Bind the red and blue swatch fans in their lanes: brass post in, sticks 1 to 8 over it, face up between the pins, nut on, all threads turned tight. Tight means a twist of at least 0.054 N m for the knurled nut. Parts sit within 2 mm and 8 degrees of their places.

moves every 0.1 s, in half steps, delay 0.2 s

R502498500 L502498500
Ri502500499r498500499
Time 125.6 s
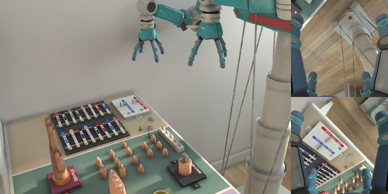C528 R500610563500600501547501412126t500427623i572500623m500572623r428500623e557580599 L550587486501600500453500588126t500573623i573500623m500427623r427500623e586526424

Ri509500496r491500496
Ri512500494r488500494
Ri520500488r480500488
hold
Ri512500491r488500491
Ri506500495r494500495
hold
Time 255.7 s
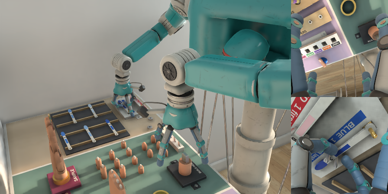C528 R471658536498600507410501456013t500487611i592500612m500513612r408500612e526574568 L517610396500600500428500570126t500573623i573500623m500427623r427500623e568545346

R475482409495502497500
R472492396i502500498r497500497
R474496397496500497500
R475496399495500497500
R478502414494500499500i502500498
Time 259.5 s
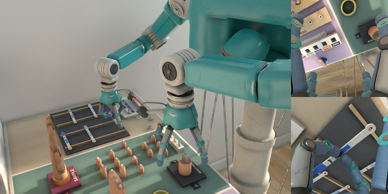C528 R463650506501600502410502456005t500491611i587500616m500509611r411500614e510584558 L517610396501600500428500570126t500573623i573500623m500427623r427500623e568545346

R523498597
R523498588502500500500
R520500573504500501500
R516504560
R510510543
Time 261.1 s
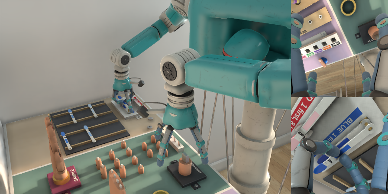C528 R471655536500600504410502457005t500491611i587500616m500509611r412500615e527572569 L517610396500600500428500570126t500573623i573500623m500427623r427500623e568545346

R500506500
R500506502
hold
hold
hold
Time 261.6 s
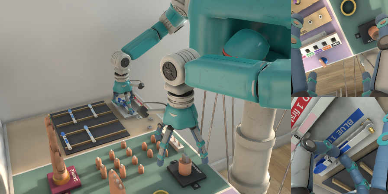C528 R471657536500600504410502457005t500491611i587500616m500509611r412500615e527573569 L517610396500600500428500570126t500573623i573500623m500427623r427500623e568545346

R502504500
R502508500
R500506500
hold
hold
hold
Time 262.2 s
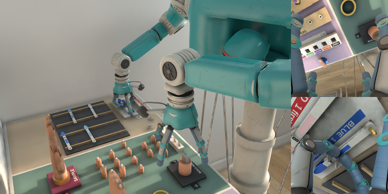C528 R471659536500600504410502457005t500491611i587500616m500509611r412500615e527574568 L517610396500600500428500570126t500573623i573500623m500427623r427500623e568545346

Rt500501499i502500499m500498499
Rt500501500i501500500m500499500
Rt500498500m500502500
Rt500497500m500503500
Rt500496500m500504500r499500500
Ri505500496m500503500r496500497
Ri507500494r494500495
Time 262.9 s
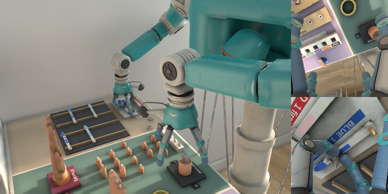C528 R471659536500600504410502457009t500489611i586500617m500511611r412500615e527574568 L517610396500600500428500570126t500573623i573500623m500427623r427500623e568545346

Ri506500495r494500495
R500486498r495500496
R497466495r496500497
R482460478500498500500
R457470451498498500500
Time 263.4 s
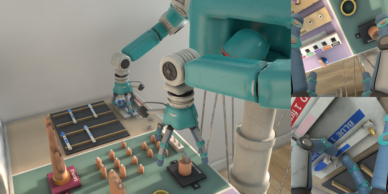C528 R470657536500600504410501457013t500487611i588500615m500513611r405500610e526573569 L517610396500600500428500570126t500573623i573500623m500427623r427500623e568545346

R437484428i509500492
R429494418
R429496414498498500500
R429496416
R427496416i503500497
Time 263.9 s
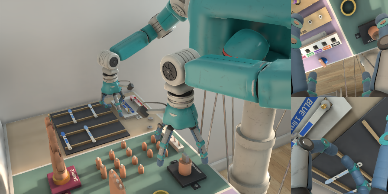C528 R458652522500600503410501456013t500487611i591500613m500513611r404500609e512578563 L517610396500600500428500570126t500573623i573500623m500427623r427500623e568545346

R427496416i503500497
R429498414498498500500
R427498414
R429496416498498500500
R434496422
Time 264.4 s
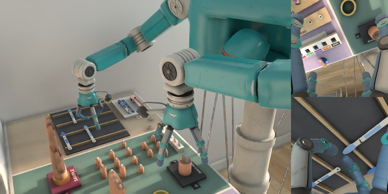C528 R438652499500600502411501455013t500487611i593500612m500513611r404500609e491586545 L517610396500600500428500570126t500573623i573500623m500427623r427500623e568545346

R442502431
R456512446498498500500
R470522465
R487528485
R498522498
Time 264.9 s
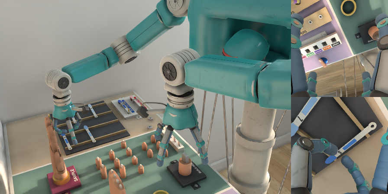C528 R421653479501600501411502454013t500487611i593500612m500513611r404500609e476589523 L517610396500600500428500570126t500573623i573500623m500427623r427500623e568545346

R502510500
hold
hold
hold
R500502502
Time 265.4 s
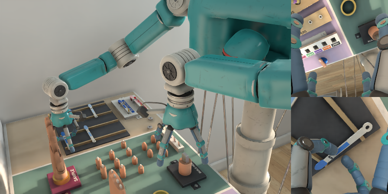C528 R419658477501600501412501453013t500487611i593500612m500513611r404500609e475591519 L517610396501600500428500570126t500573623i573500623m500427623r427500623e568545346

R500508502
R500508502
R502506502
R502502500
R502500500
hold
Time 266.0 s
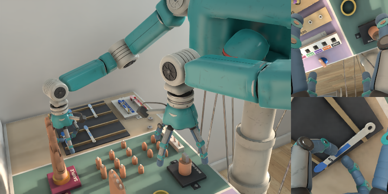C528 R419660477501600501412501453013t500487611i593500612m500513611r404500609e476591519 L517610396501600500428500570126t500573623i573500623m500427623r427500623e568545346

hold
Rt500505500m500495500
hold
Rt500505500m500495500
Rt500505500m500494500
Rt500501499m500498498
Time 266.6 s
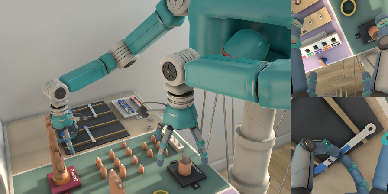C528 R419660477501600501412501453005t500491611i593500612m500510612r404500609e476591518 L517610396501600500428500570126t500573623i573500623m500427623r427500623e568545346

Rt500503497i502500498m500496496r502500501
R502492502i501500500r503500503
R502476502i499500500m500496497r504500503
R505460507502500500500r505500504
R513446517t500502498i498500502
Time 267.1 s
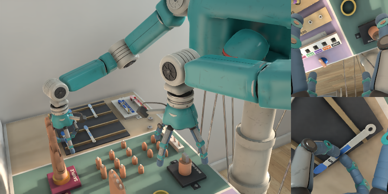C528 R419659477501600501412501453005t500491612i592500612m500510612r406500610e476591519 L517610396501600500428500570126t500573623i573500623m500427623r427500623e568545346

R531454537500502500500i496500503r505500504
R553474562500502500500
R566492577
R571498582502502500500
R573498584i499500501r500500499e569488581
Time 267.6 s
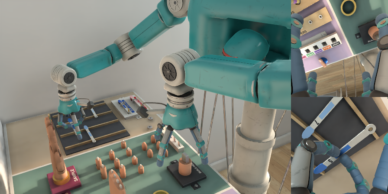C528 R428650487501600502411501454005t500491611i588500615m500510612r412500615e480588531 L517610396501600500428500570126t500573623i573500623m500427623r427500623e568545346

R571498584
R571500584
R571498584502502500500r501500500
R571498582
R571500582
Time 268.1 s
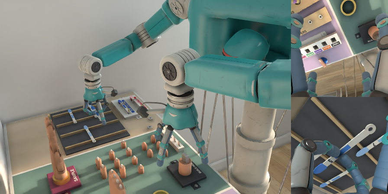C528 R447650509500600502411501455005t500491611i587500616m500510612r413500615e498583553 L517610396501600500428500570126t500573623i573500623m500427623r427500623e568545346

R568500577
R563498572502502500500i501500499r499500500
R553500560
R541504549
R528510534i499500500r501500501
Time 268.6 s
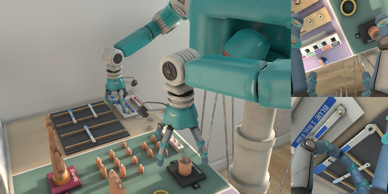C528 R465650530500600504410502456005t500491611i587500616m500510612r413500615e519573567 L517610396501600500428500570126t500573623i573500623m500427623r427500623e568545346

R515514517
R507514507
hold
R500500500
hold
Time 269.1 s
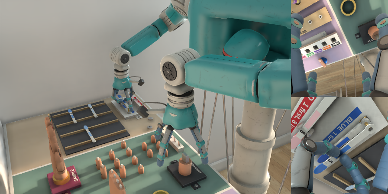C528 R471653536500600504410502456005t500491611i586500616m500510612r414500616e527571570 L517610396500600500428500570126t500573623i573500623m500427623r427500623e568545346

hold
R500500500
R500502500
R502506500
R502508500
R500510500
R500510500500500502500
